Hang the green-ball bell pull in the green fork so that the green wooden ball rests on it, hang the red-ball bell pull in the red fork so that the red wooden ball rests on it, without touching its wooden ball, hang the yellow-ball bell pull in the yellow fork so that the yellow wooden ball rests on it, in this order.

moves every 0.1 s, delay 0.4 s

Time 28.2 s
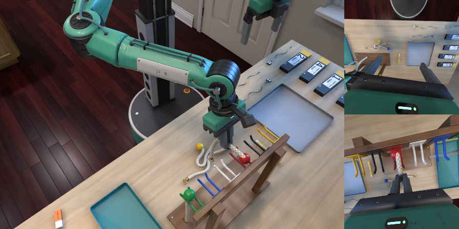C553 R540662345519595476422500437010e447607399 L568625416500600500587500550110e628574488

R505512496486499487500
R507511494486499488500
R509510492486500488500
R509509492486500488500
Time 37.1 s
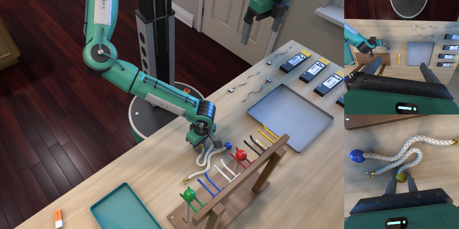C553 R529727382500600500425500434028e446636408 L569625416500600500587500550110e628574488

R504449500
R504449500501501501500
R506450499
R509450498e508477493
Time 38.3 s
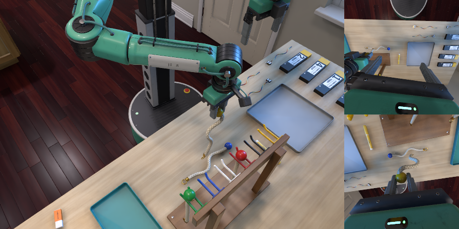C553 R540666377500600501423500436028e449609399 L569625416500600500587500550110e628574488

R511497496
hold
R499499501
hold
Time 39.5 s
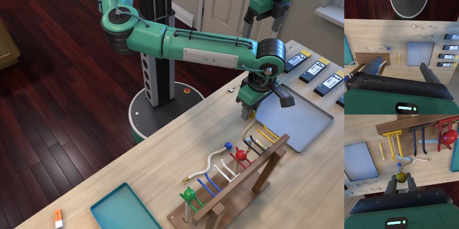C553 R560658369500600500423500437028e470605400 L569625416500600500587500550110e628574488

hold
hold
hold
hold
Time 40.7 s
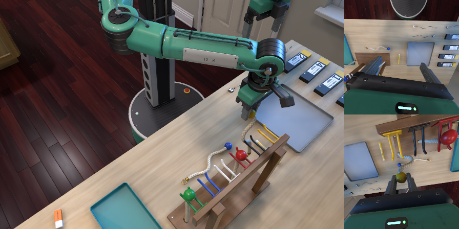C553 R559658369500600500423500437028e470605400 L569625416500600500587500550110e628574488

hold
hold
hold
hold
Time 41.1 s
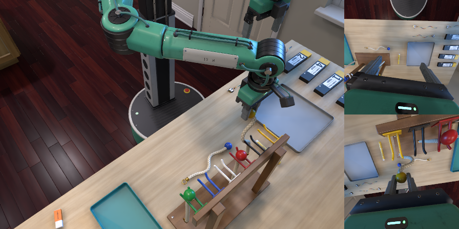C553 R559658369500600500423500437028e470605400 L569625416500600500587500550110e628574488

hold
hold
hold
hold
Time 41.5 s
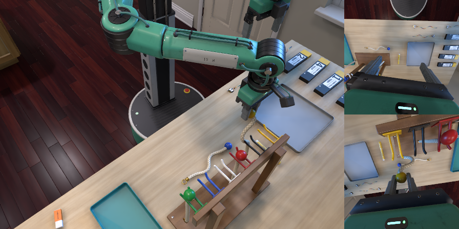C553 R559658369500600500423500437028e470605400 L569625416500600500587500550110e628574488

hold
hold
hold
R510499498
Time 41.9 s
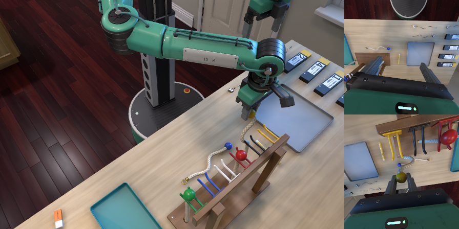C553 R559658369500600500423500437028e470605400 L569625416500600500587500550110e628574488

R519499495
R519499491
R513499487
R509499485
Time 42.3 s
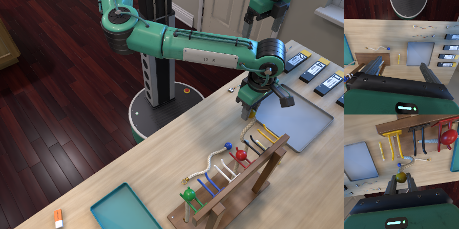C553 R559658369500600500423500437028e470605400 L569625416500600500587500550110e628574488

R507500485
R507501485
R507502486
R504504490499500500500
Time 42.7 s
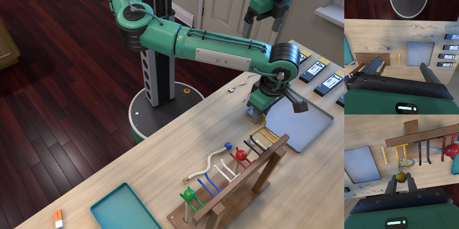C553 R567658364500600501423500437028e480604402 L569625416500600500587500550110e628574488

R501506494
R499504498
hold
hold
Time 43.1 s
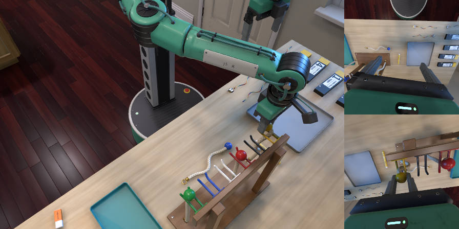C553 R570659358500600501423501437028e489603405 L569625416500600500587500550110e628574488

R499499502
hold
hold
hold
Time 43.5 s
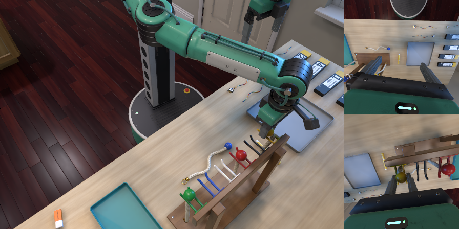C553 R571661355500600500423500437028e491604406 L569625416500600500587500550110e628574488

R498499503
hold
hold
hold
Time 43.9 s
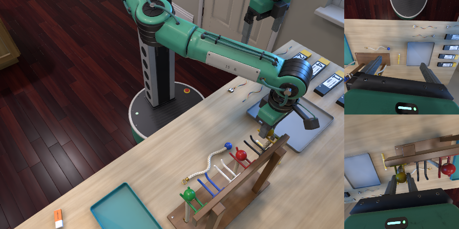C553 R571661355500600500423500437028e491604406 L569625416500600500587500550110e628574488

hold
hold
hold
hold
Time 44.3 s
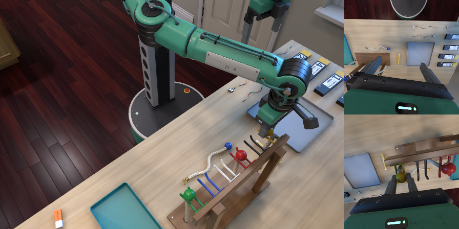C553 R571661356500600500423500437028e491604406 L569625416500600500587500550110e628574488

hold
R499499501500500500518
hold
hold
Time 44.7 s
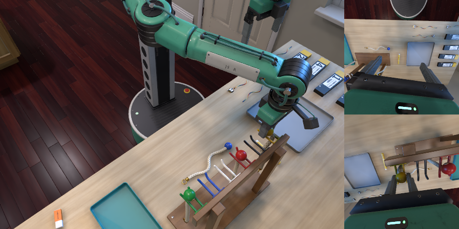C553 R571661356500600500423500437028e491604406 L569625416500600500587500550110e628574488

hold
R499498502
R496488504e498492499
R492476507
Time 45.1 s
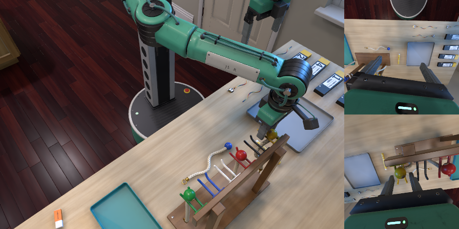C553 R571662355500600500423500437046e491604406 L569625416500600500587500550110e628574488

R480476516
R467486527
R459492531
R458493532
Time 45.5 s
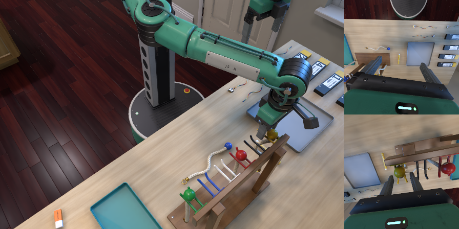C553 R570660356500600500423500437046e490603405 L569625416500600500587500550110e628574488

R466495527e461502494
R476496520e474500497
R488498512e489500499
R496499506
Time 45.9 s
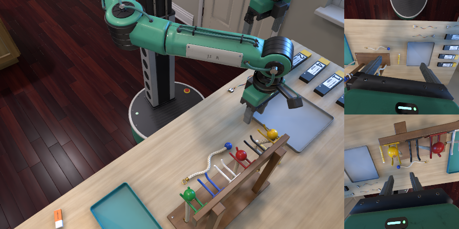C553 R558653365500600499423500437046e470602399 L569625416500600500587500550110e628574488

hold
hold
hold
hold
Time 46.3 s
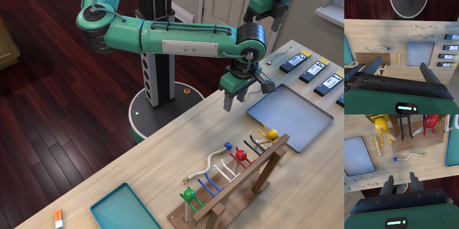C553 R547651374500600499423500437046e457602398 L569625416500600500587500550110e628574488

hold
hold
hold
hold
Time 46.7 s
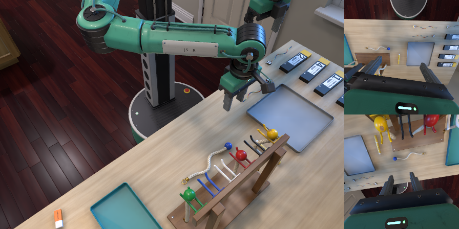C553 R547651374500600500423500437046e456602398 L569625416500600500587500550110e628574488

hold
hold
hold
hold
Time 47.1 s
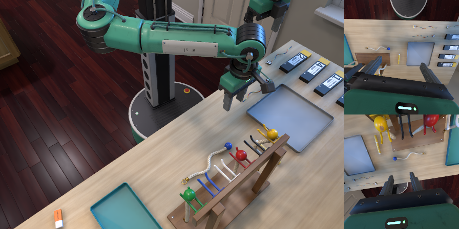C553 R547651374500600500423500437046e456602398 L569625416500600500587500550110e628574488

hold
hold
hold
hold
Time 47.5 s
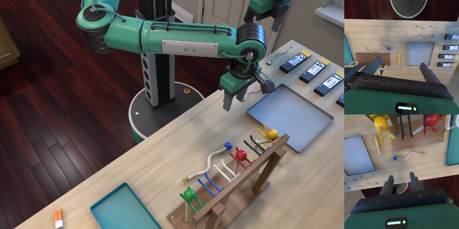C553 R547651374500600500423500437046e456602398 L569625416500600500587500550110e628574488

done
